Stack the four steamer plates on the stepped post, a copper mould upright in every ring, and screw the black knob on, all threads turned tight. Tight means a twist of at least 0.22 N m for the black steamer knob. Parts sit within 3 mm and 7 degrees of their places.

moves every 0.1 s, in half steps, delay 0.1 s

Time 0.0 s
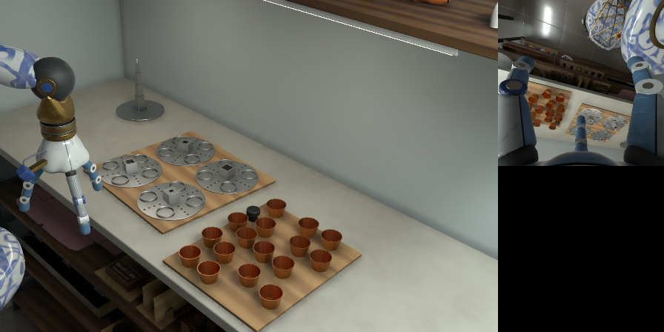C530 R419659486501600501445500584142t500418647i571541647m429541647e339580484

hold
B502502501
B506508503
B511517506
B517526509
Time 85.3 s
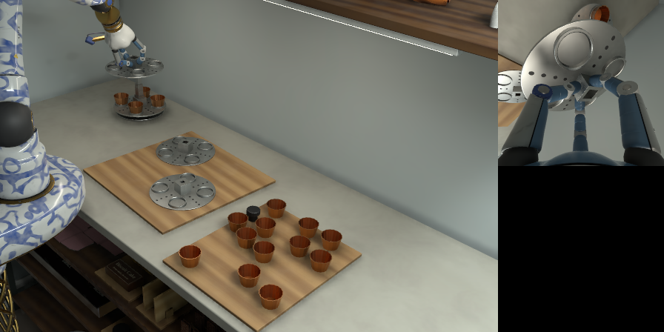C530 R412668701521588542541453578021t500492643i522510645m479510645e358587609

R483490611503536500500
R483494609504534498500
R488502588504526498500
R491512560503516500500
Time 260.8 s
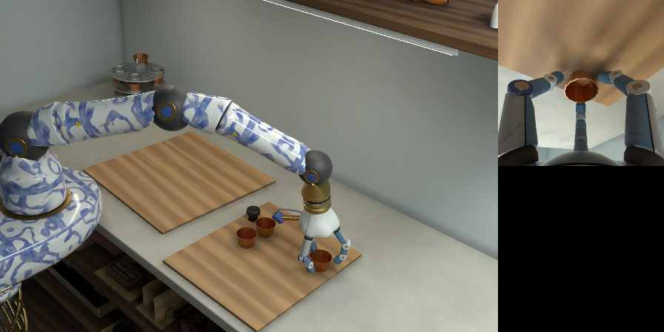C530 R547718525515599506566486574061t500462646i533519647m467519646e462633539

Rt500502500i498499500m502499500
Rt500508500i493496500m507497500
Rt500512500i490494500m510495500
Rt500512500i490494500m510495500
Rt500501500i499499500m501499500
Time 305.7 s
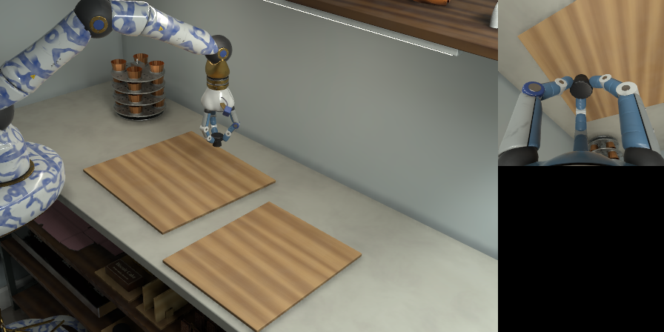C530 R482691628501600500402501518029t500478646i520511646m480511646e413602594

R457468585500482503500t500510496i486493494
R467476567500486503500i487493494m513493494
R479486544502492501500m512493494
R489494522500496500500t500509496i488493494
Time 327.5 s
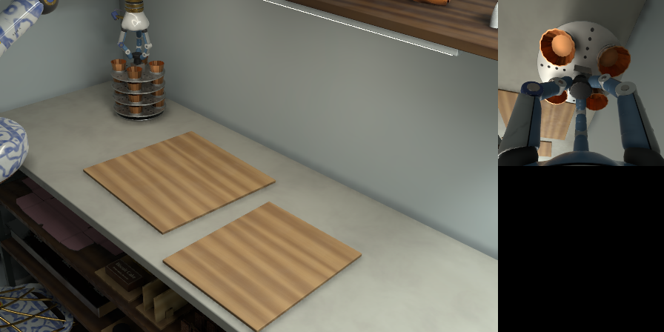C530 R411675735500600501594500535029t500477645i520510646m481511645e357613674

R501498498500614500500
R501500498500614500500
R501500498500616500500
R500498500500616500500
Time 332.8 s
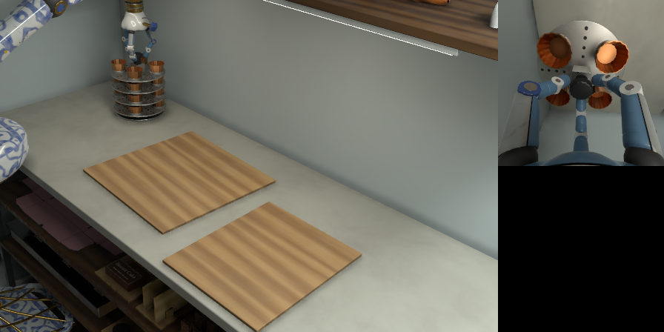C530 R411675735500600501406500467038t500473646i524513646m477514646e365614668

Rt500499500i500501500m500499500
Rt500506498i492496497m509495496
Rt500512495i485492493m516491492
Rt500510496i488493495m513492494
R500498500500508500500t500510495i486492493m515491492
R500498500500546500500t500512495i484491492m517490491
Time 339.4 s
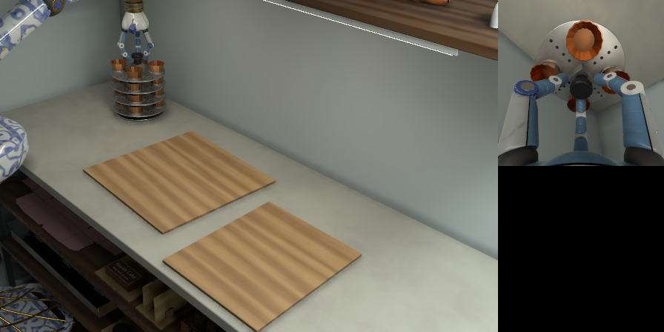C530 R411675735500600501411500545046t500469646i526515647m473515646e363613669

R498500499500386500500
R500500500500408500500
R501500498500454500500
R500500500500486500500
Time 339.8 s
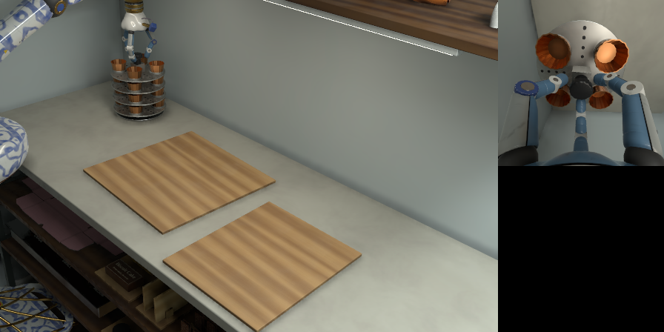C530 R411675735500600501406500466046t500469646i526515647m473515646e364614668

hold
hold
Rt500505500i496498500m504498500
hold
Rt500505500i496497500m504498500
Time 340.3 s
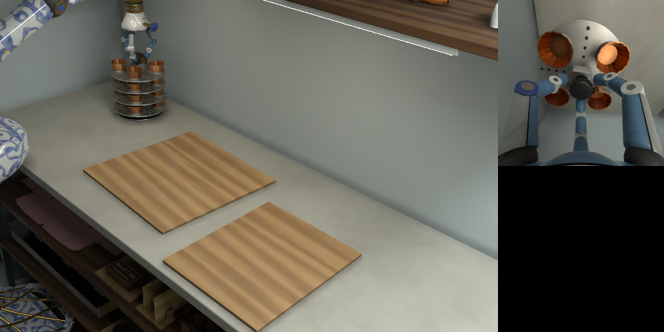C530 R411675735500600501407500464044t500470646i526515647m474515646e365614668

Rt500505500i496497500m504498500
Rt500505500i496497500m504498500
Rt500505500i495498500m504498500
Rt500505498i493496497m506496497
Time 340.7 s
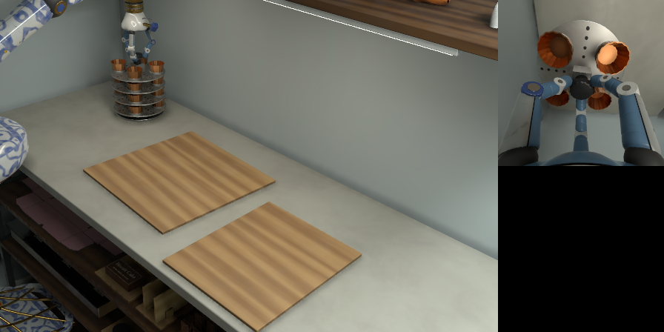C530 R411675735500600501407500464033t500476647i521512647m478513647e365614668

Rt500516493i480488489m520488490
Rt500525486i468482478m531482479
Rt500528483i465480474m534481475
R500498500500526500500t500526485i468482477m531483478
R498498499500570500500t500519490i475485484m524486485
R498498499500602500500t500519491m524486486
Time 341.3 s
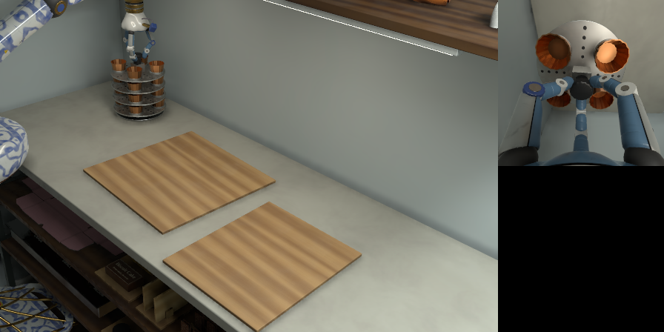C530 R411675735500600500403500476028t500479646i520511646m481512646e364614668

R498498499500614500500t500520490i473484483m525485484
R500498500500618500500t500524487i470483479m529484481
R500498500500616500500t500526485i467482476m531482478
R500498500500616500500t500528484i465481474m532481476
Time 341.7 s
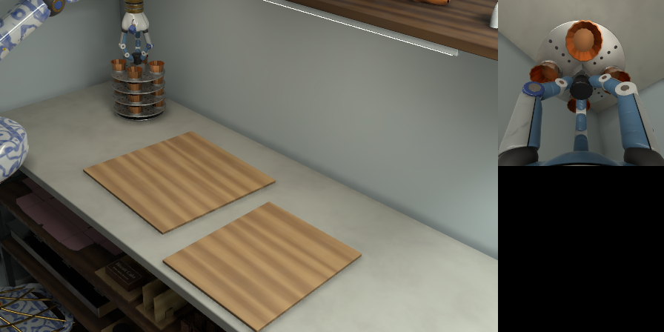C530 R411675735500600500416500554029t500478646i520511646m481512646e363613669

R500498500500616500500
R500498500500616500500
R500498500500616500500
R500498500498614499500
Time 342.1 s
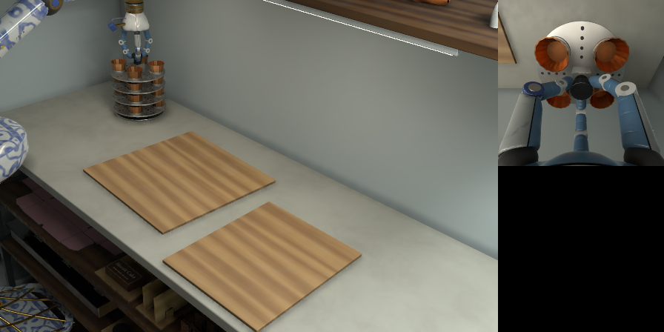C530 R411675735500600501485499599028t500478646i520511646m481511646e361613671

R500498500498614499500
R499498502500616500500
R500498500501616498500
R502498501500616500500
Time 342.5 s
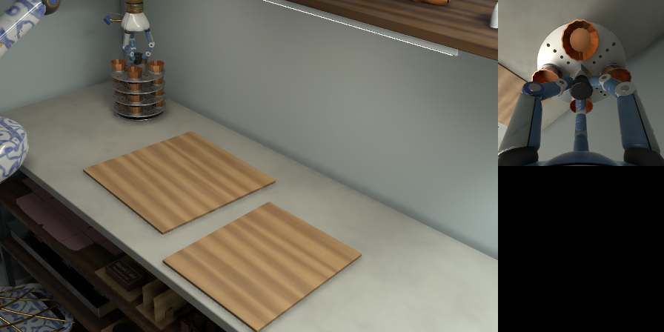C530 R411675735499600500562500578028t500478646i520511646m481511646e359613672

R502498501500616500500e486504512
R502498501500616500500
R502498501498616499500
R502498501500616500500
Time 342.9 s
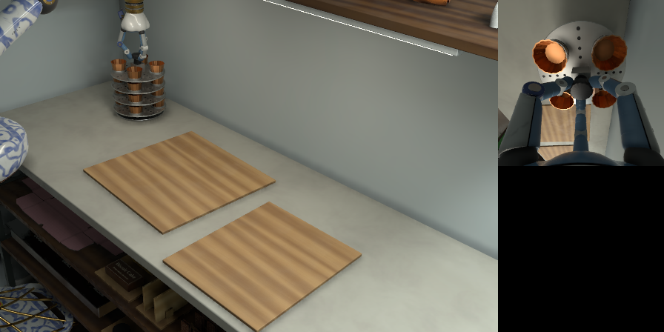C530 R411675735499600501599501517028t500478646i519511646m480511646e357613675

R502498501501616498500
R501498498500608500500
R503498500500598500500
R503498500500580500500
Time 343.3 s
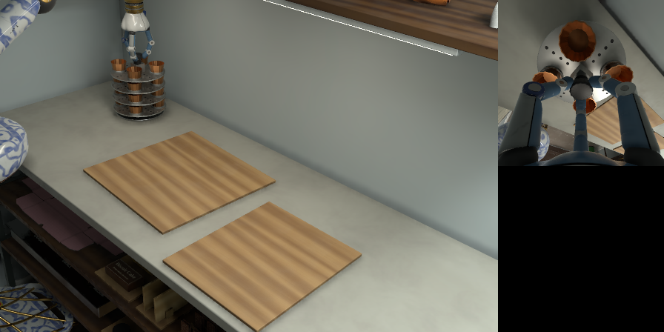C530 R411675735499600501574501433028t500478646i520511646m481511646e355614676

R501498498498564499500
R503498500500550500500
R503498500500538500500
R503498500500530500500
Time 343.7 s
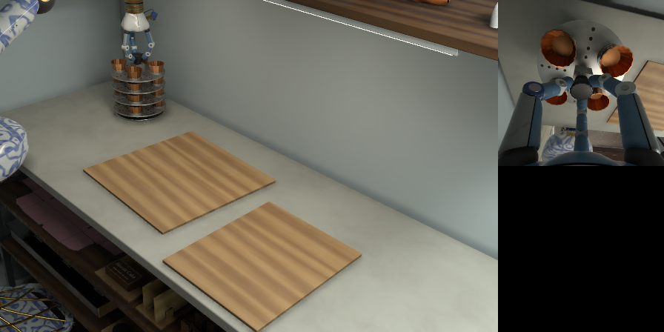C530 R411675735499600501539501408028t500478646i521509646m482513646e354614677

R503498500500526500500
R503498500500522500500t500527485i464484475m530478477
R503498500500520500500
R503498500500518500500i463486475m528476477
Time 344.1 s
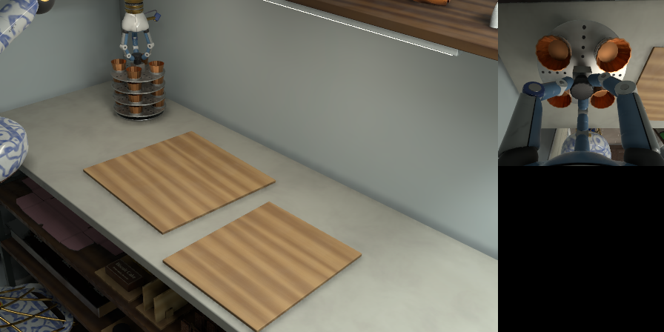C530 R411675735499600501524501403028t500479646i522508646m483514645e353614677

R503498500500516500500
R503498500498514499500i462487475m528475477
R503498500498514499500
R503498500500514500500
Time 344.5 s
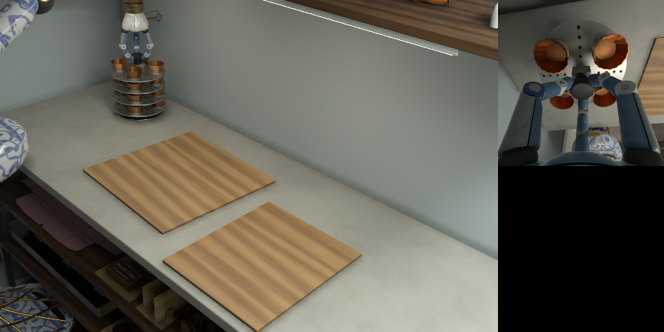C530 R411675735500600501512501401028t500479646i522508646m483514645e353614678

R504498498500512500500i461488475m527474477
R504498498500512500500
R503498500500512500500
R503498500500512500500i461489475m527473477
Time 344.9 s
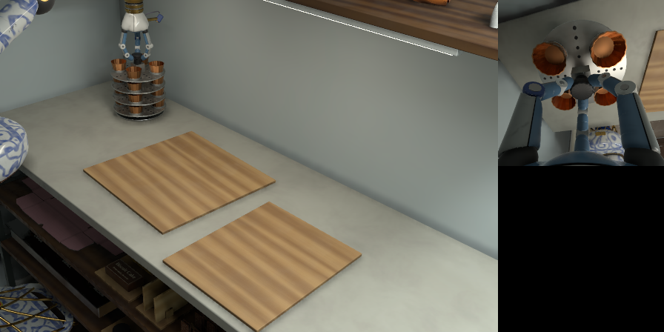C530 R411675735500600501504501400028t500479646i521508646m483514645e353615678

R503498500500510500500
R501498498500510500500
R502498497500510500500t501526485i460490474m526472476
R501498498500508500500
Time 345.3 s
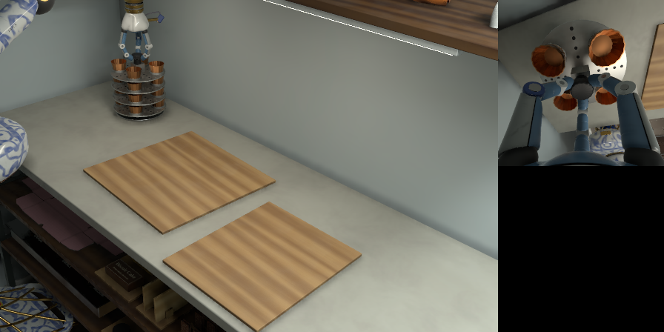C530 R411675735500600501498501400028t500479646i521508646m483514645e353615678

R501498498500508500500
hold
Rt501527485i460491474m526471476
R501498498500504500500
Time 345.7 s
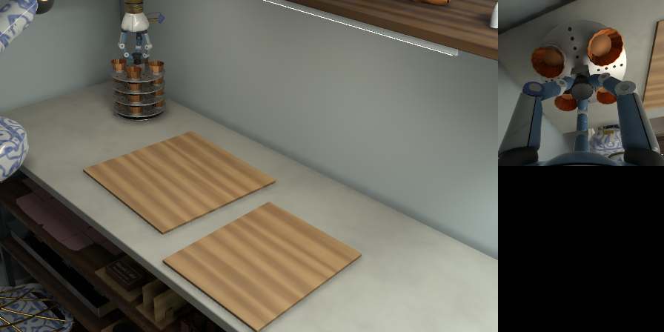C530 R411675735500600501495501400028t500479646i521509646m482514645e353614678

hold
hold
Rt501514494i477493489m516485490
Rt500501500i499500500m501500500
Rt500499500i500501500m499500500
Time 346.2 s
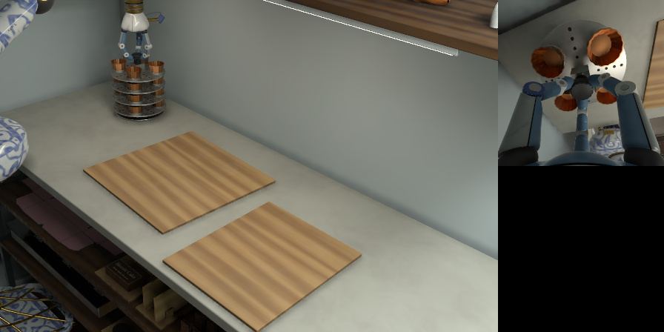C530 R411675735500600501495501400028t500478646i521509646m482514646e353614678

Rt500499500i501501500m499500500
Rt500499499i501502499m499500499
Rt500498499i502502499m498500499
Rt500491500i507506500m491503500
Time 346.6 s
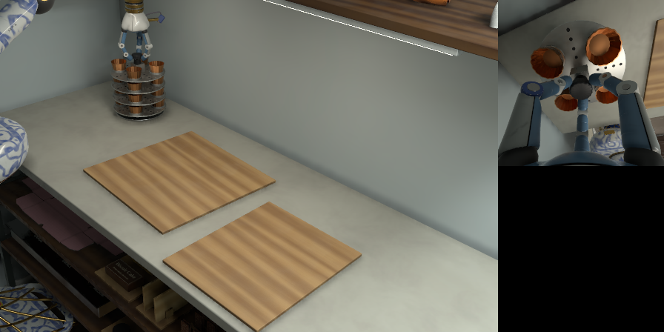C530 R411675735500600501494501400034t500476646i523509646m480515646e353614678

Rt500486501i509508501m488504501
R500498500t500490501
hold
Ri502502500m498500500
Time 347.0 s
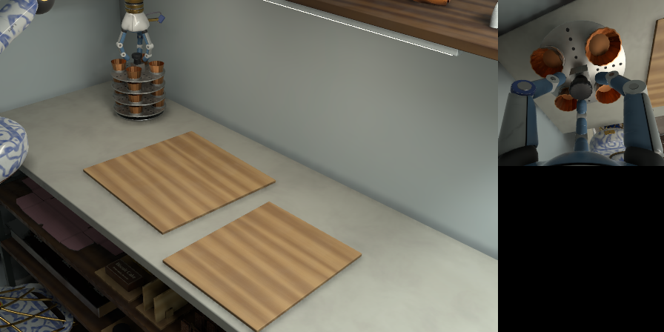C530 R411675735500600501493501400055t500463647i531517647m470519646e353614678

R500500500m499500500
R500490500
R500474500
R500464500
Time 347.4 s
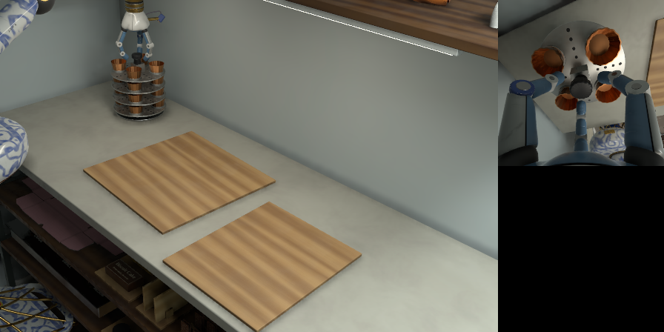C530 R411674735500600501494501400059t500463647i533518647m468519647e353615678

R500466500
R501476498
hold
R498496499
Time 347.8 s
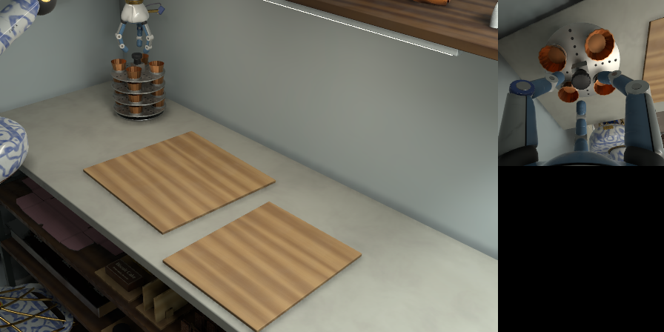C530 R411668735500600501494501400059t500463647i533519647m468519647e354615677

hold
hold
hold
R488500486
R472500470
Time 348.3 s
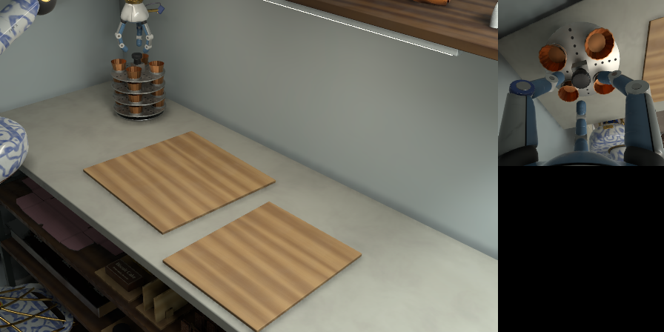C530 R411667735500600501494501400059t500463647i533519647m468519647e354615677

R451496452
R442498441
R436500435
R435500433
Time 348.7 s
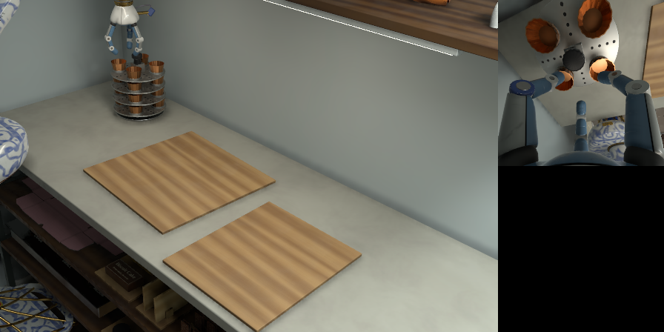C530 R402668727500600502493502400059t500463647i533519647m468519647e342599671

R433504435
R435508433
R438514436
R438516439
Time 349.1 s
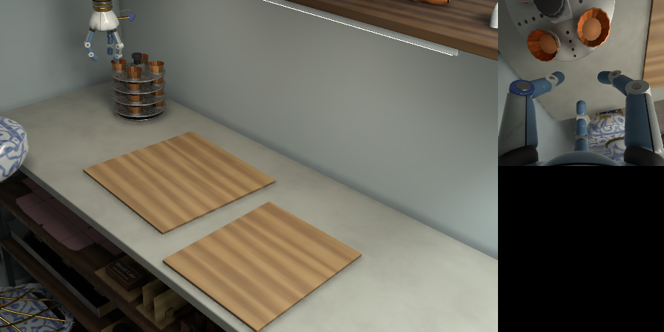C530 R390669715500600502493502400059t500463647i533519647m468519647e330585660

R438518439
R443516442
R457514454
R471508472
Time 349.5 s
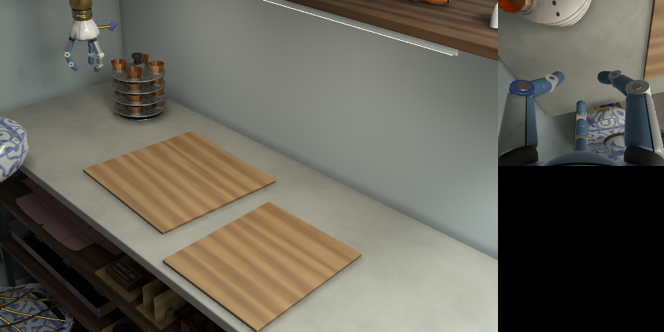C530 R376673700500600502493502400059t500463647i533519647m468519647e323577647

R485504487
hold
hold
hold
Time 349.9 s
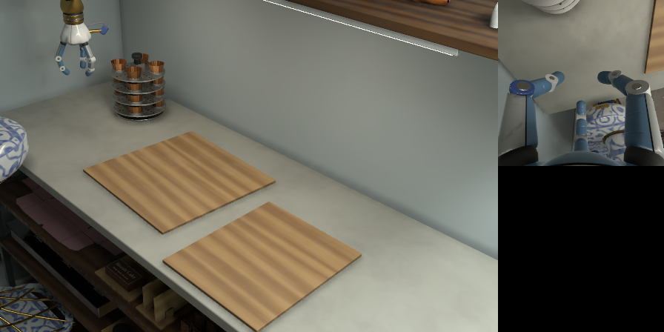C530 R372674696500600501493501400059t500463647i533519647m468519647e321576643

hold
hold
hold
hold
